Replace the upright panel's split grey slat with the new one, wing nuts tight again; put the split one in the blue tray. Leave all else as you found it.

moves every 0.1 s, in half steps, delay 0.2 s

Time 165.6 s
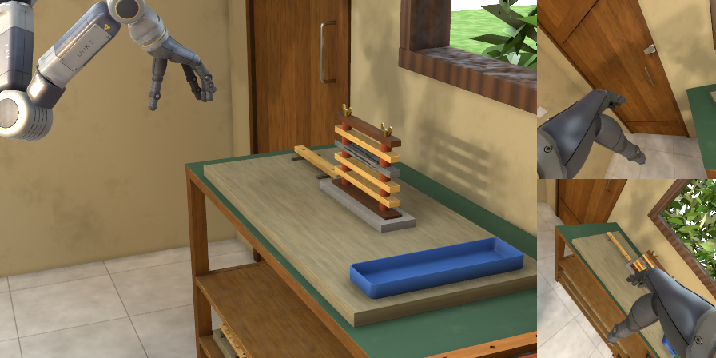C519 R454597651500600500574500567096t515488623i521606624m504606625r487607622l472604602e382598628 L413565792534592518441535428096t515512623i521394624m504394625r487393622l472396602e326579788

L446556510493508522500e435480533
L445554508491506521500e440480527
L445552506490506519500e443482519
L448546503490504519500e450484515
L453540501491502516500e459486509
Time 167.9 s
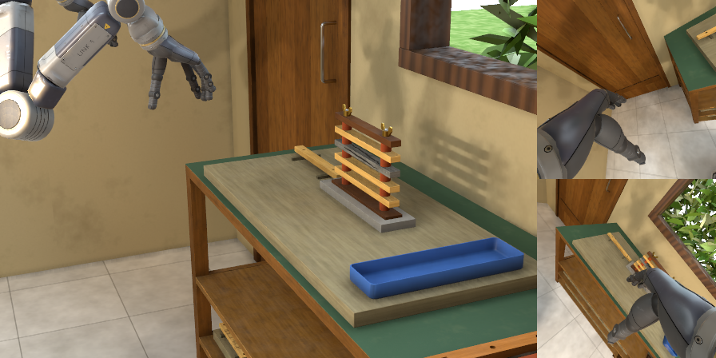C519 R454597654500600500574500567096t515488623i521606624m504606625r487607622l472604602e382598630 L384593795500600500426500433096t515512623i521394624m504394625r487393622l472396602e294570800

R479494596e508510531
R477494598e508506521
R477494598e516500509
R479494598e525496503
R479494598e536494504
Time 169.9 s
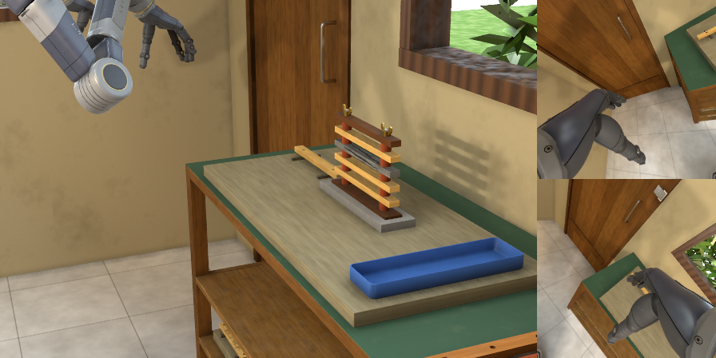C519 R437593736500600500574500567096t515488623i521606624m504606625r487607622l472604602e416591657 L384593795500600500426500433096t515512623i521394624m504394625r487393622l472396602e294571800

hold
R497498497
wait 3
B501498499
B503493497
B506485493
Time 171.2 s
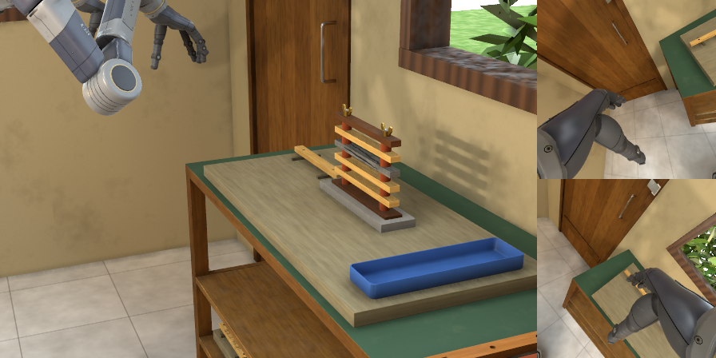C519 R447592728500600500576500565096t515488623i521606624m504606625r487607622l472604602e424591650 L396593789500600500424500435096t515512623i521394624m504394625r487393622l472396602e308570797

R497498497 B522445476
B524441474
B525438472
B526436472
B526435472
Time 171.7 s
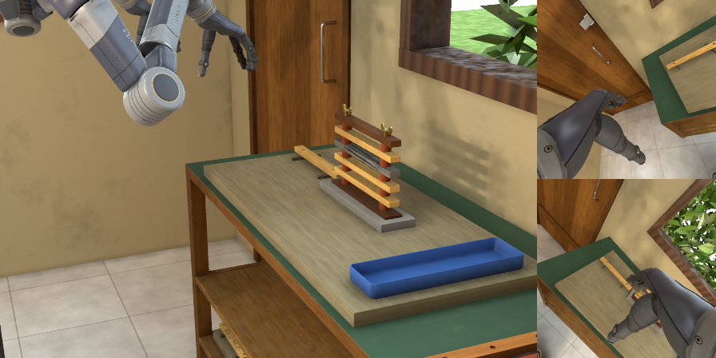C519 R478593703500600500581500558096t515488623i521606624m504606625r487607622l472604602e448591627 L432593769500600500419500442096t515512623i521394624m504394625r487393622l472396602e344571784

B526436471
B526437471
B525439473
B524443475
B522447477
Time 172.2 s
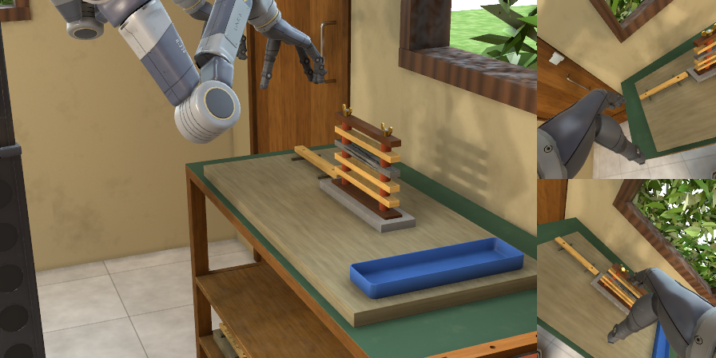C519 R514593668500600500587500549096t515488623i521606624m504606625r487607622l472604602e475591597 L475593738500600500413500451096t515512623i521394624m504394625r487393622l472396602e389571764

B520452478
B518458481
B515464484
B512471488
B509479491
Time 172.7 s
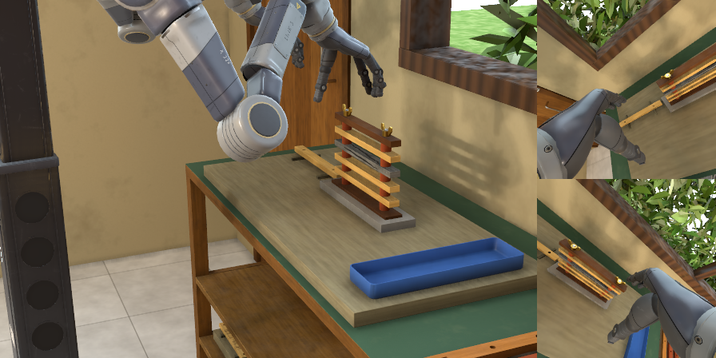C519 R539593637500600500591500541096t515488623i521606624m504606625r487607622l472604602e494591570 L506593711500600500409500459096t515512623i521394624m504394625r487393622l472396602e422571744

B506488494
B502495497
hold
hold
hold
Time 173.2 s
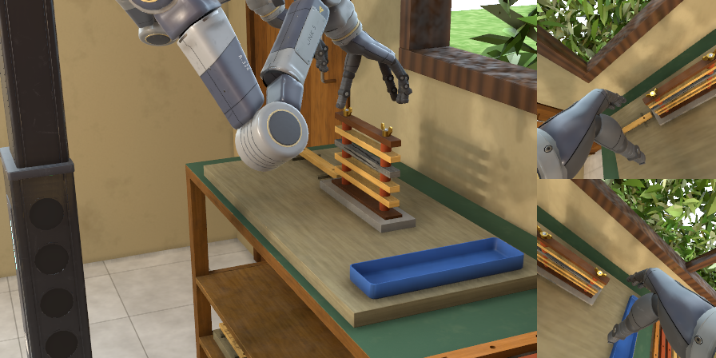C519 R547593626500600500592500538096t515488623i521606624m504606625r487607622l472604602e500591560 L517593700500600500408500462096t515512623i521394624m504394625r487393622l472396602e434571736

hold
hold
hold
hold
hold
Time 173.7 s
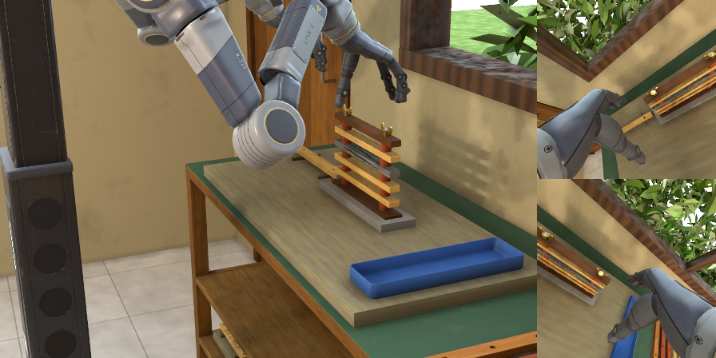C519 R547593627500600500592500538096t515488623i521606624m504606625r487607622l472604602e500591560 L517593701500600500408500462096t515512623i521394624m504394625r487393622l472396602e434571736

E502501
E516512
E543533
E577559
E608583
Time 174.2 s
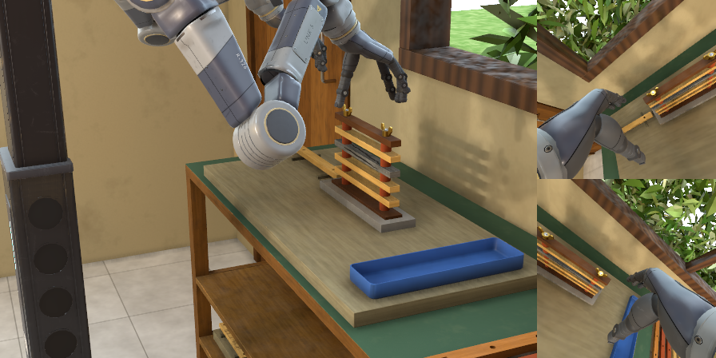C519 R547593627500600500592500538096t515488623i521606624m504606625r487607622l472604602e500591560 L516593701500600500408500462096t515512623i521394624m504394625r487393622l472396602e434571736

E631601
E642609
E641608
E626596
E600576
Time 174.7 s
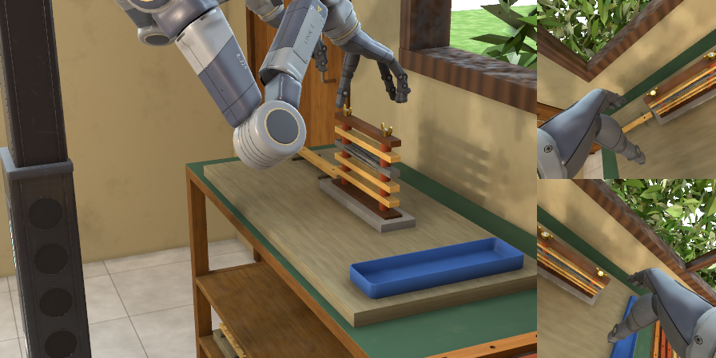C519 R547593627500600500592500538096t515488623i521606624m504606625r487607622l472604602e500591560 L517593701500600500408500462096t515512623i521394624m504394625r487393622l472396602e434571736

E564549
hold
hold
hold
hold
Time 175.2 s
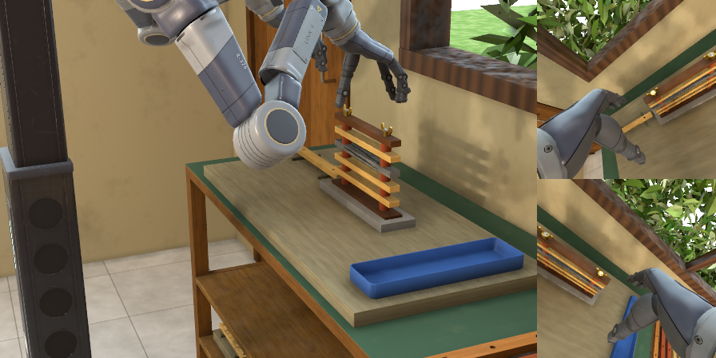C519 R547593627500600500592500538096t515488623i521606624m504606625r487607622l472604602e500591560 L516593701500600500408500462096t515512623i521394624m504394625r487393622l472396602e434571736

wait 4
Li501500500r500513502l500503502
Li502500500m501500500r501546492l502524507
Lm502500500r502562468l506556494
Li502500500r502551450l507562465
Lr501522456l504540454
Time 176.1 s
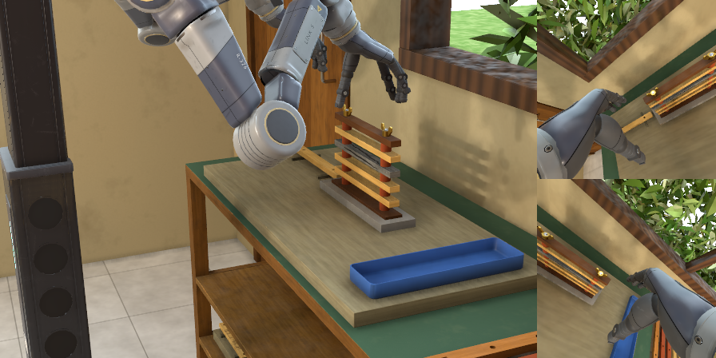C519 R547593627500600500592500538096t515488623i521606624m504606625r487607622l472604602e500591560 L516593701500600500408500462096t515512623i522395624m504394625r488410623l472402605e434571736

Lr501505477l502511463
Ll501500487
Lr501500498l500499496
Lr500500498l500499497
Ri501500500r500487501l500497502 Lr500500498
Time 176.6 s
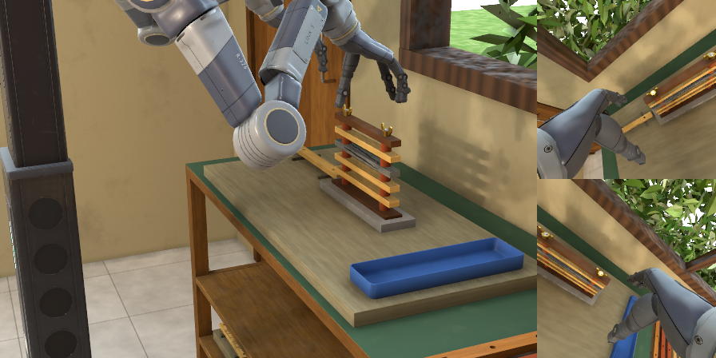C519 R547593627500600500592500538096t515488623i521606624m504606625r487607622l472604602e500591560 L516593701500600500408500462096t515512623i524395624m506394625r490460571l479462562e434571736

Ri502500500m501500500r500460494l502476507 Lr500500497
Rm502500500r502439468l506444494
Ri502500500m502500500r503448451l507438465
Rr502474452l505460454 Lr500500499
Rr501494473l502489463
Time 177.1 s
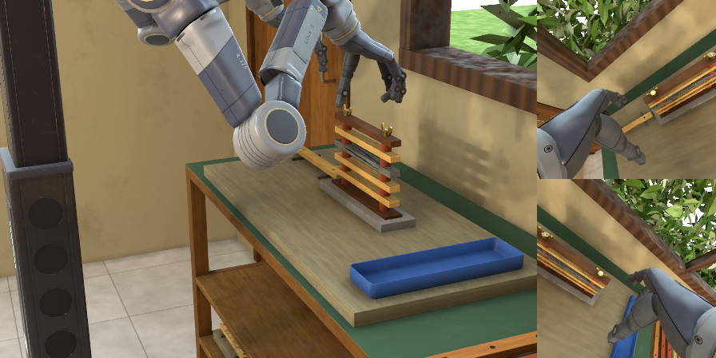C519 R547593627500600500592500538096t515488623i523605624m505606625r488554605l475563606e500591560 L516593701500600500408500462096t515512623i524395624m506394625r490460567l478461559e434571736

Rl500500487
Rt500501501i500497501m500498500r500500497l500501494 Lt500498501i500503501m500502500
R507506505504500502500t500510501i500487501m500490500 L506502496500506500500t500490501i500513501m500510500
R518518514511502505500t500511501i500485501m500488500 L517506490500514500500t500489501i500515501m500512500
R531532524518502508500t500515501i500488500m500488500 L528510484500522500500t500486501i500512500m500512500
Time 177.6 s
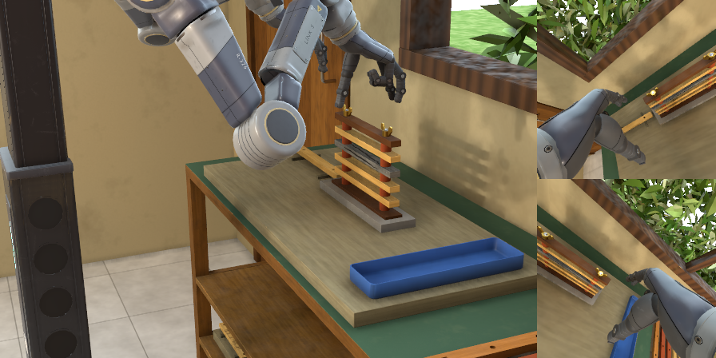C519 R547593627500600500592500538096t515489623i524604625m506605625r490540567l478538561e500591560 L517593701500600500407500462096t515511623i524396625m506395625r490460566l478461559e434571736

R543542533527502509500t500513500i500490499m500488500 L539514479500530500500t500496501i500499500m500501500
R547546537530502510500t500513500i500489500m500488500 L546516478500536500500t500483501i499505501m500508500r500500498l500500499
R547548537530502510500t500513500i500488500m500488500 L549516477501536498500t500498500i500501500m500504500r500500499l501500500
R538536529523502507500t500512500i500488500m500488500 L547516476499536497500t500487500i500508500m500508500r500500499l501500499
R523522518516502504500t500510500i500495500m500488500 L547516476498538499500t500506499i500496499m501500500l501500500e531486498
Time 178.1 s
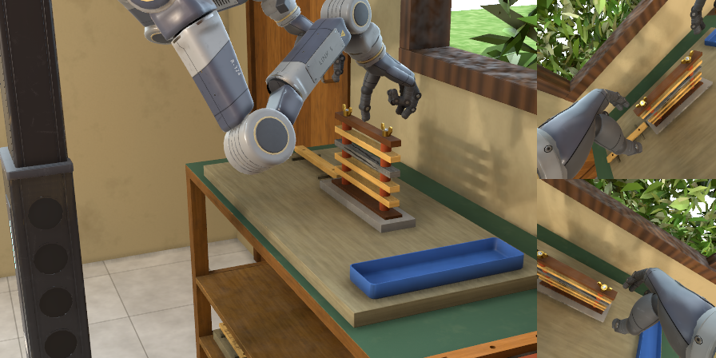C519 R557603636491597521593500537060t515509624i524582625m506585625r490540566l478539560e496594562 L527597696499600500401499487069t515493626i523410626m506409625r490460565l478461559e438569736

R511512511510502502500t500507500i500495500m500495500 L547516476500538500500t500504499i500498499r500500501l500500501e536482497
R504506506t500502500i500497500m500495500 L547516476501536498500m500498500e538486492
R501502503502500501500t500499500i500499500m500499500 L547514476499536497500
R500500500t500508498i499496499m500494498r500500499l501501499 L544514477499534497500
R500500500t499500500i500499500m500499500r501500500l501500500 L534512481501526498500
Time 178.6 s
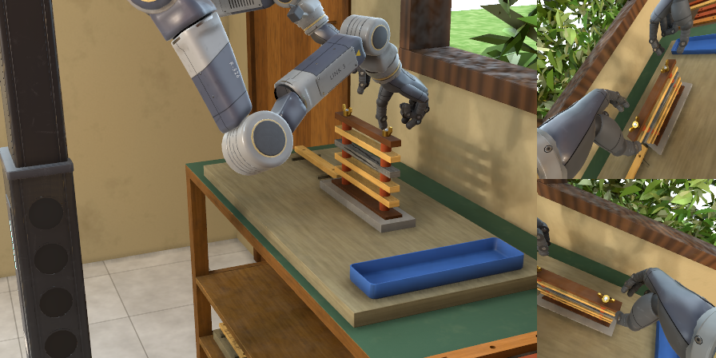C519 R562608641488594531593500536037t515521624i524572625m506573625r490540566l478539560e495595564 L541602690500600500403500522070t515495624i523410625m506411625r490460566l479461559e447566734

Rt500508499i500495499m500496499r500500499l501500499 L520508489500518500500
Rt500498501i500501501m500502501r500500501l500500501 L509502493500510500500
R496498498 L503500497500506500500
L501500498
hold
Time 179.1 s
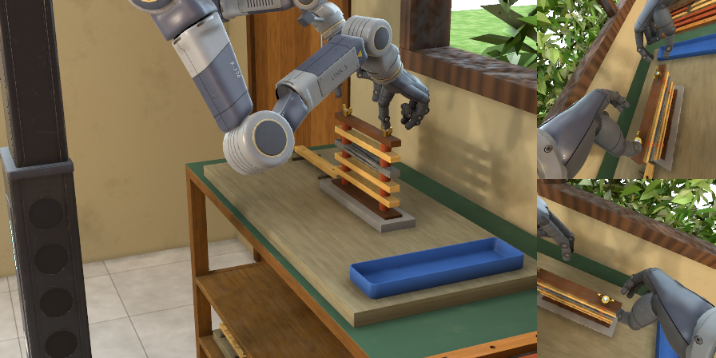C519 R563608641488594532593500536030t515525624i523570625m506570625r490540566l479539559e495595564 L548604686500600500409500540070t515496624i523410625m506411625r490460566l479461560e455564731

hold
L498500499
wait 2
R497512503 L497512497501500498500
R494528508 L497526497
R493536512 L498530499
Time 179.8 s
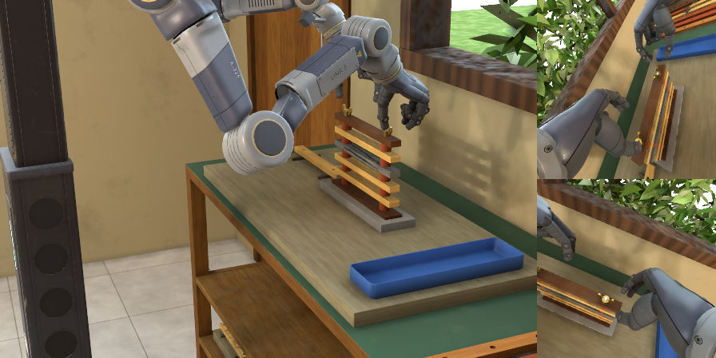C519 R563609641488594532593500536034t515523624i523571626m506572625r490540567l479539560e495595564 L548605686500600500409500541070t515496624i523410625m506411625r490460566l479461560e455564731

R494534510e488504502 L498526499
R494528508e492502499 L498524499
R496520505 L498524499
R497510503 L496514498
R497502501
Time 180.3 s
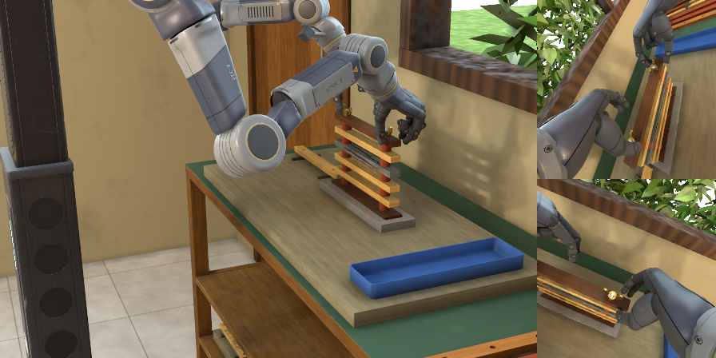C519 R561617644488594531593500536034t515523624i523571626m506572625r490540567l479539560e492597564 L548612686500600500409500541070t515496624i523410625m506411625r490460566l479461560e454568729

hold
Rt500505500i500494500m500496500
Ri500493500m500495500
Rt500505500i500493500
Rt500505500i500493499m500495500
Rt500504500i500493499m500495500
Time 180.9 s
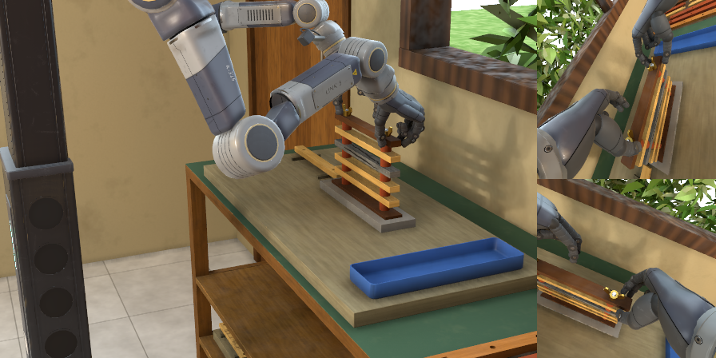C519 R561618644488594532593500536027t515526624i523567626m506569625r490540567l479539560e491597565 L548614686500600500409500541070t515496624i523410625m506411625r490460566l479461560e454569729

Rt500499500i500498499m500495500 L498500499
Rt500501500i500498500m500499500
Rt501514496i499493498m500496498r500500498l500500499
Rt502526491i498488496m500491495r500500497l501500497
Rt503533487i497483494m500486494
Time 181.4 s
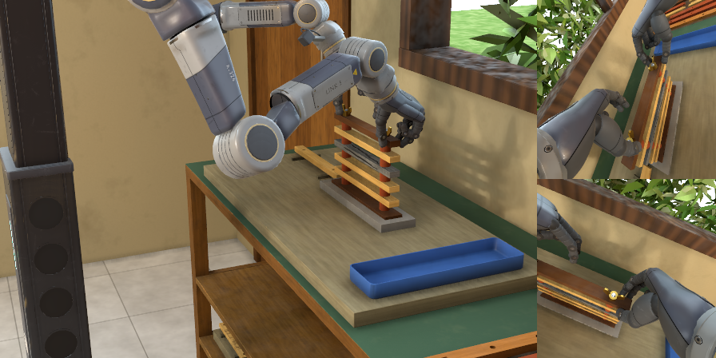C519 R561618644488594532593500536022t515527625i524563626m506564626r490540567l479539560e491597565 L548614686500600500409500541070t515496624i523410625m506411625r490460566l479461560e454569729

Rm499486494r500500497
Ri498483494r500500497l501500497
hold
Rr500500497
Rr500500497l500500498
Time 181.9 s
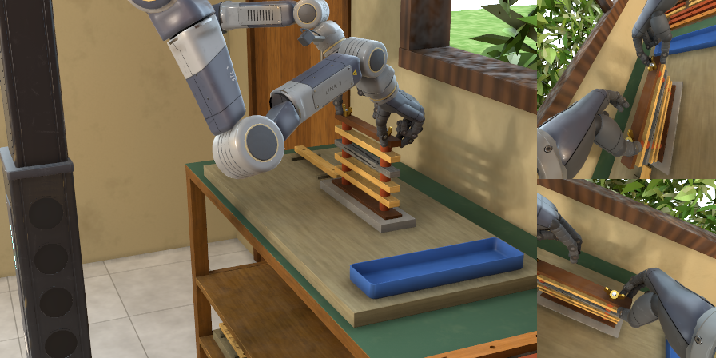C519 R561618644488594532593500536018t515530624i523563626m505563625r490540562l479539556e491597565 L548614686500600500409500541070t515496624i523410625m506411625r490460566l479461560e454569729

hold
Rr500501497l500500498 L502498494
L508498490
L512498488
Rr499501499l500501499 L511498489
L512498492
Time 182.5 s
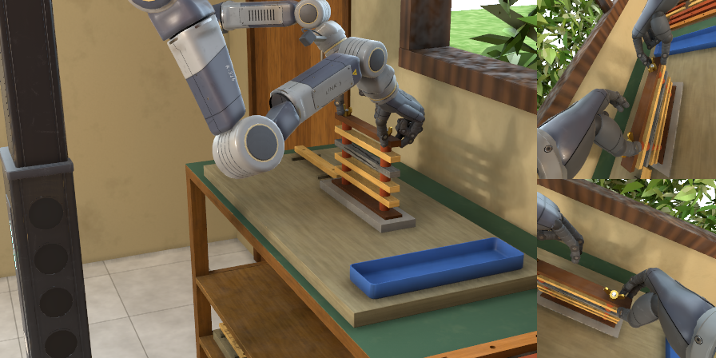C519 R561618644488594532593500536018t515530624i524563626m505563625r490540558l479539553e491597565 L549614685500600500409500541070t515496624i523410625m506411625r490460566l479461560e455569728

L513498495e517488496
Rr500501499l500501499 L513498499
L514498504
L513498505t498497500
Rt504530488i497482493r500502499l500501500 L512498507t497495501
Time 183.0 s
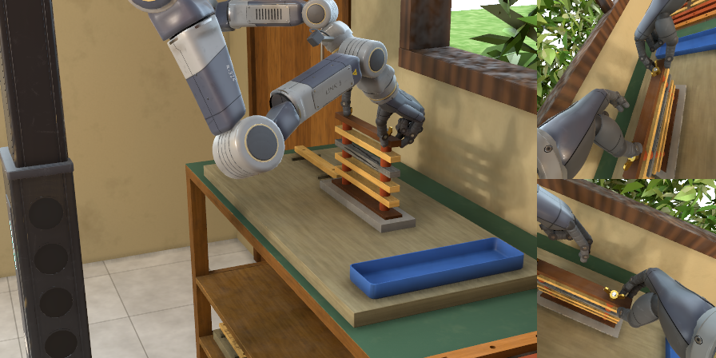C519 R561618644488594532593500536018t515530624i524563626m505563625r490541557l478541552e491597565 L553614684500600500409500541073t516498624i523410625m506411625r490460566l479461560e459567727

L511498511t496494501
L509498515t495493501
L506498518t493491500
R494500498500500500500 L505498519t490491500
Rt503528489i497480493m500484493 L501500524t487491500
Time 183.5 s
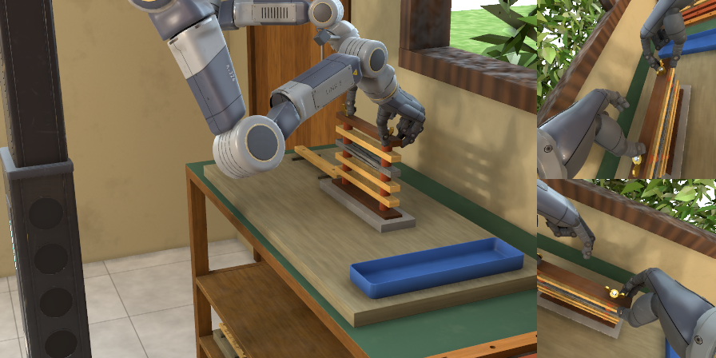C519 R562618644488594532593500535018t515531624i524564626m505564625r490543556l478542551e491597565 L556614685500600500409500541075t521500624i523410625m506411625r490460566l479461560e461566726

L496500531t485492500
L490500530t483495499
L482500523t490500499
Rt503530487i497482493m499486493 L475500513t495504499
L472500504t500507499
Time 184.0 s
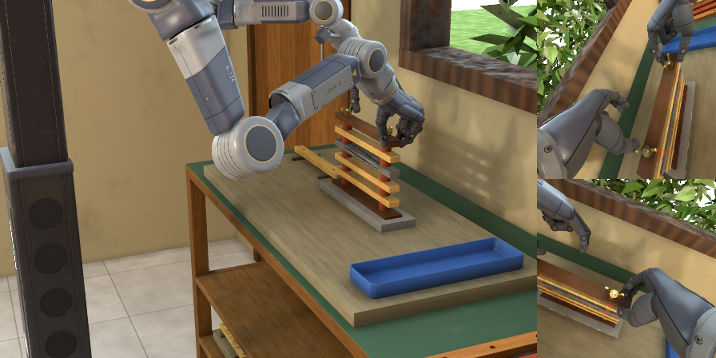C519 R561618644488594532593500536018t515530625i524563626m506563625r490543556l478542551e491597565 L556613690500600500409500540063t512488625i523410625m506411625r490460566l479461560e459566727

L474500496t503508500
L476500490t505508500
L478500485t506507500
L482500480t507506500e497500503
L490500476t507505500
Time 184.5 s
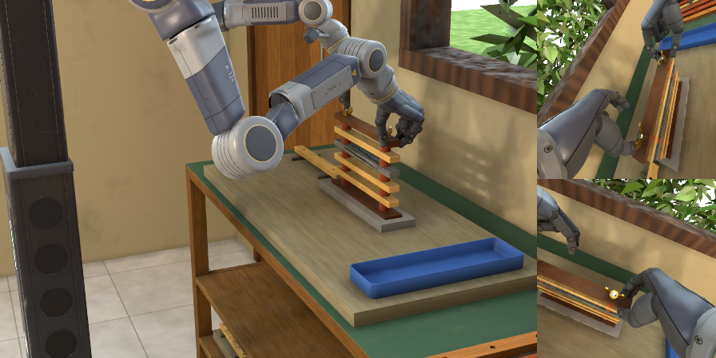C519 R561618644488594532593500536018t515530624i523562626m506563625r490543556l478542551e491597565 L550613692500600500409500541067t508493624i523410625m506411625r490460566l479461560e454568729

L497498475t507504500
L503498473t507502501
L509498473t507500501
L515498480t506498501
L520498484t505496501
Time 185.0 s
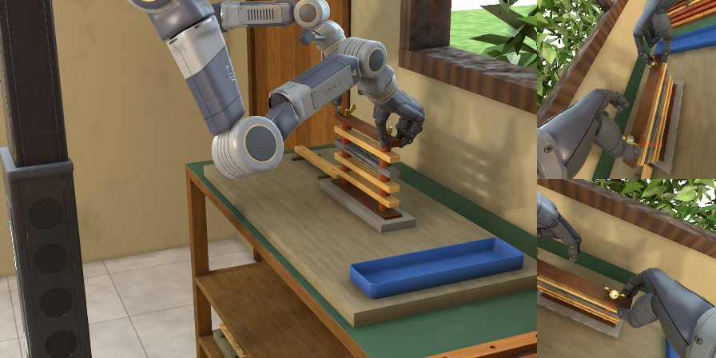C519 R561618644488594532593500536018t515530624i522562626m506563625r490543556l478542551e491597565 L549614686500600500409500541075t513500624i523410625m506411625r490460566l479461560e454568729

L521498491t503494501
R498498499 L522498498t502493501
L521496507t500493500
L519496512t498492500
L512498518t497492500
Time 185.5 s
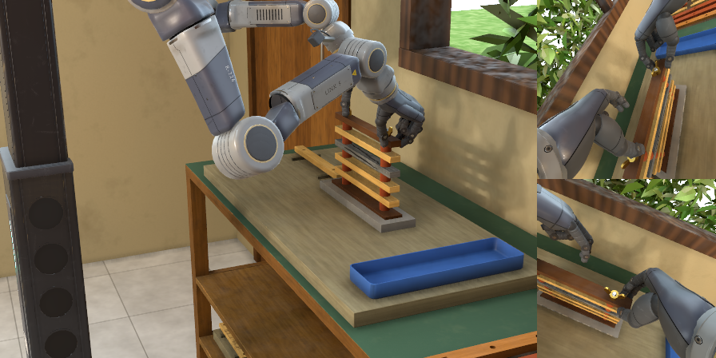C519 R561618644488594532593500536018t515530624i522563626m506563625r490543556l478542551e491597565 L554614683500600500409500541075t520500624i523410625m506411625r490460566l479461560e459567726

L508498523t495494500
L501498524t494496500
L495498524t493498500
L486500522t493500500e489496511
L481502520t493502500
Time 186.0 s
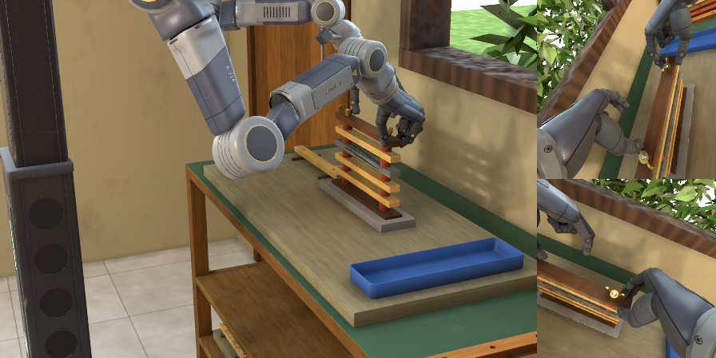C519 R561618644488594532593500536018t515530624i522563626m506563625r490543556l478542551e491597565 L557613688500600500409500541067t520492625i523410625m506411625r490460566l479461560e461566726

L476502516t494504500
L473502508t496506499
L471500501t498507499
L473500493t501507499
L478500486t502506500
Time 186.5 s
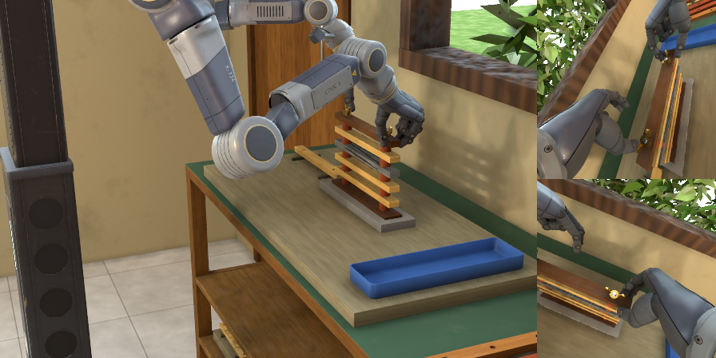C519 R561618644488594532593500536018t515530624i522563626m506563625r490543556l478542551e491597565 L553613692501600500409500541065t511490625i523410625m506411625r490460566l479461560e456567728

L482498480t504505500
L488498476t505504500
L494498474t506503500
L500498474t506502500
L506498474t506500500
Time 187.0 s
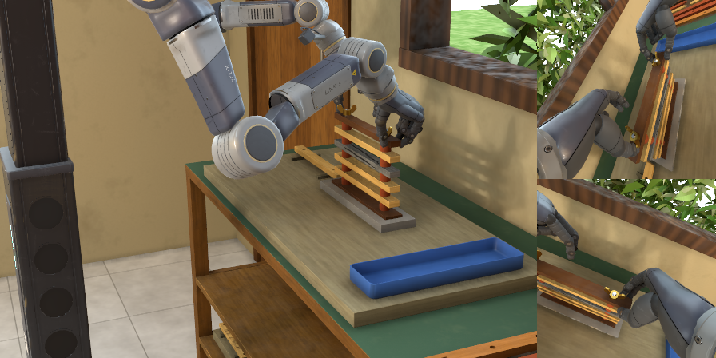C519 R561618644488594532593500536018t515530624i522563626m506563625r490543556l478542551e491597565 L548614689500600500409500541072t511497624i523410625m506411625r490460566l479461560e453569729

L513498479t506499501
L520498482t505498501
L524498490t504496501
L523498497t503493501e523486492
L522496505t501492501
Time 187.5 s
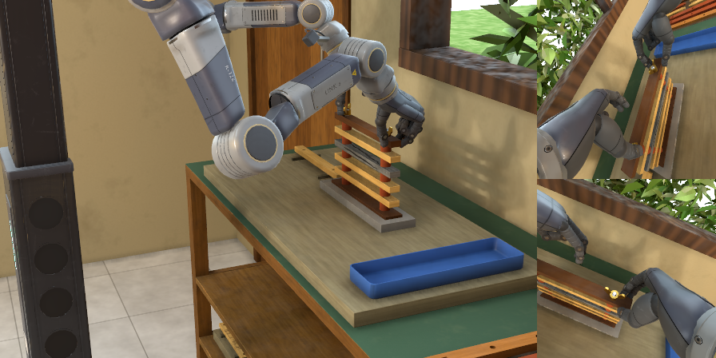C519 R561618644488594532593500535018t514530624i522563626m506563625r490543556l478542551e491597565 L551614684500600500409500541077t516502624i523410625m506411625r490460566l479461560e457568727

L518498509t500491501
L513498516t498491500
L508498523t496492500
L501498524
Rt503530488i499482493m500487494 L495498524t494497500
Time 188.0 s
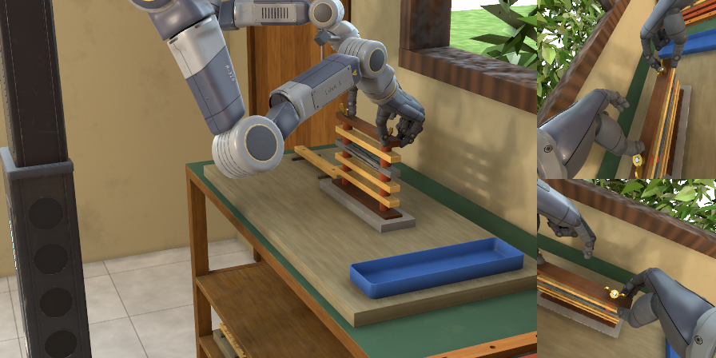C519 R561618644488594532594500535018t515530624i522563626m506563625r490543556l478542551e491597565 L556614685500600500409500541071t520496625i523410625m506411625r490460566l479461560e461566725

Lt493499500
L494500508t492502499
Lt493504499
Lt494505499
Lt496506500
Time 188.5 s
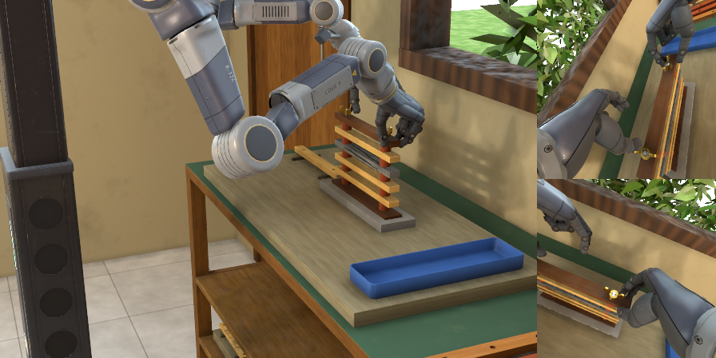C519 R561618644488594532594500535018t515530624i525563626m506563625r490543556l478542551e491597565 L557613689500600500409500541064t516490625i523410625m506411625r490460566l479461560e460566726

L492500508t497506500
L488500514
L481500516t499505499
L476500512
L472500506t501505499
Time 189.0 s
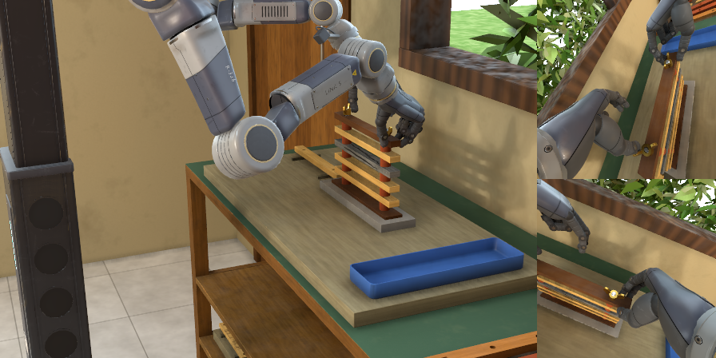C519 R561618644488594532594500535018t515530624i525562626m506563625r490543556l478542551e491597565 L556613691501600500409500541069t513494625i523410625m506411625r490460566l479461560e459566727

L473500497
L477500488t502504500
L480498481t503503500
L483498478t504502500e497500503
L490500476e502498501
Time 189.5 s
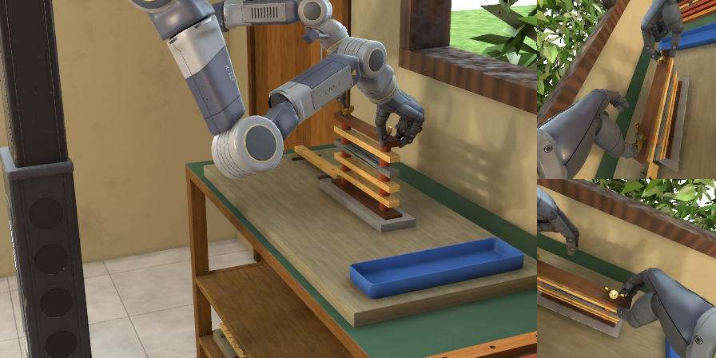C519 R561618644488594532594500535018t515530624i525562625m506563625r490543556l478542551e491597565 L550614691500600500409500541071t511497624i523410625m506411625r490460566l479461560e454568729

L497498475t505501501
L504498474t506500501
L510498476t506498501
L517498481t506496501
L521498487t505494501
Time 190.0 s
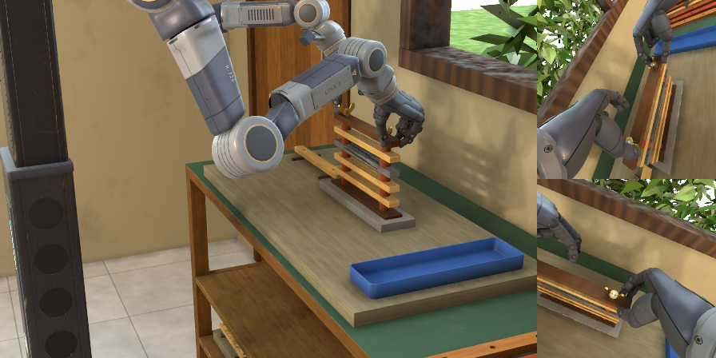C519 R561618644488594532594500535018t515530624i525562625m506563625r490543556l478542551e491597565 L549614686500600500409500541075t513501624i523410625m506411625r490460566l479461560e454568729

L522496494t503493501
L521496502t501493501
L520498508t499493500
L515498515t498493500
L511498520t497493500
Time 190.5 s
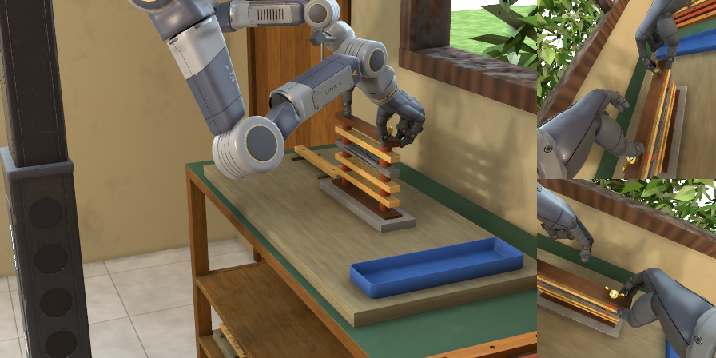C519 R561618644488594532594500535018t515530624i525562625m506563625r490543556l478542551e491597565 L554614683500600500409500541074t519499625i523410625m506411625r490460566l479461560e459567726

L505498524t496495500
L498498525t495497500
L492500525t494499500
L486500524t493501499e489498511
L478500521t493503499e484498513
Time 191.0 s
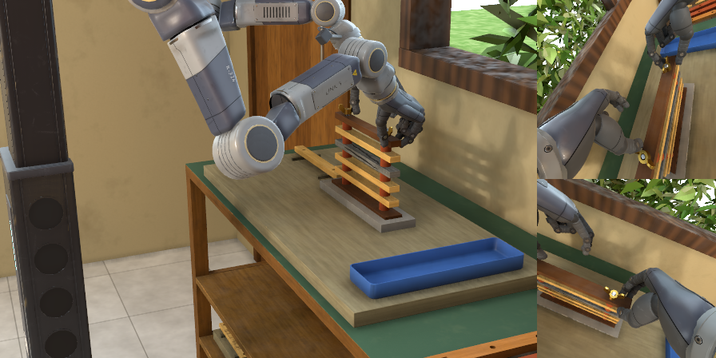C519 R561618644488594532594500535018t515530624i525563625m506563625r490543556l478542551e491597565 L557613688500600500409500541066t519491625i523410625m506411625r490460566l479461560e460566726

L476500516t494504499
L472502506t496506500
L470502499t498507500
L473500491t500507500
L478500485t502506500
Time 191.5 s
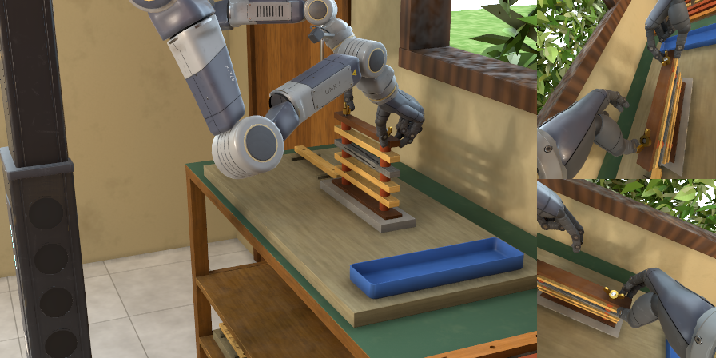C519 R561618644488594532594500535018t515530624i525562625m506563625r490543556l478542551e491597565 L553613692500600500409500541065t512491624i523410625m506411625r490460566l479461560e456567729

L484500480t503505500
Rt504531488m499487495 L490500476t504504500
L495498474t506503500
L500498474
L508498475t507500500
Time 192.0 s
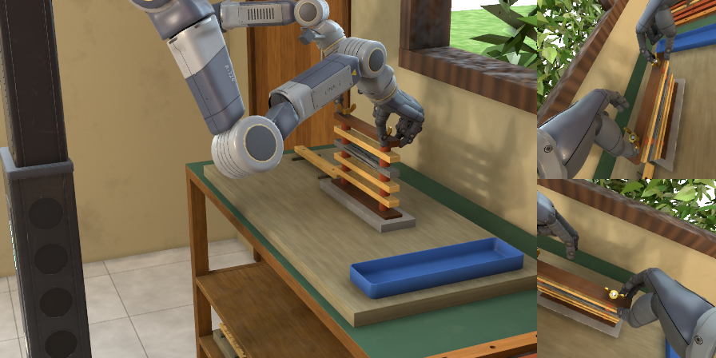C519 R561618644488594532594500535018t515530624i525562625m506563625r490543556l478542551e491597565 L548614689500600500409500541072t510497624i523410625m506411625r490460566l479461560e453569729

L515498478t507498500
L520496484t506495500
L523496492t504494500
L523496501t501494500
L521498507
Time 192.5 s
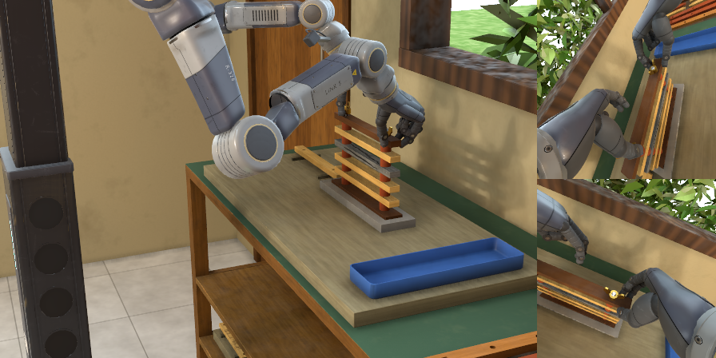C519 R561618644488594532594500535018t515530624i525562625m506563625r490543556l478542551e491597565 L551614683500600500409500541075t517500624i523410625m506411625r490460566l479461560e457568727

L516498513t497495501e513488499
L510498517t497500501
L504498521t497501500
L499498523
L493500523
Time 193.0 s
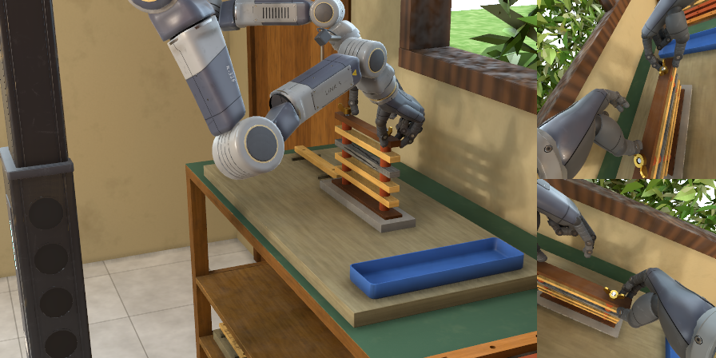C519 R561618644488594532594500535018t516530624i525562625m506563625r490543556l478542551e491597565 L557614686500600500409500541069t517494625i523410625m506411625r490460566l479461560e461566726

L485500520
L481498516
L478498512
L476498505
L475498498
